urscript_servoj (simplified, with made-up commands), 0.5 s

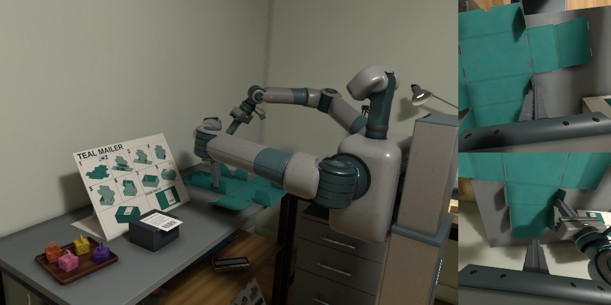R joints 113 35 -103 89 -81 61 -131, 762 -137 989, 43 31 -85, -15 95 27, 0. L joints 95 6 -95 61 -77 92 -116, 689 -12 824, -14 -2 -99, -17 99 0, 2. Torso joints 542. Camera -250 1096 1369, 60 -75 -27, -77 -63 5
right: servoj([1.9721, 0.6137, -1.7930, 1.5448, -1.4100, 1.0581, -2.2950])
right: rq_move(255)
left: servoj([1.6541, 0.1038, -1.6579, 1.0632, -1.3369, 1.5989, -2.0183])
left: rq_move(251)
set_torso([0.542])

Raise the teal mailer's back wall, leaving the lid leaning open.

right: servoj([1.9945, 0.6220, -1.7843, 1.5872, -1.4052, 1.0735, -2.2672])
left: servoj([1.7507, 0.1874, -1.7410, 1.4551, -1.5376, 1.4308, -1.7092])
left: rq_move(255)
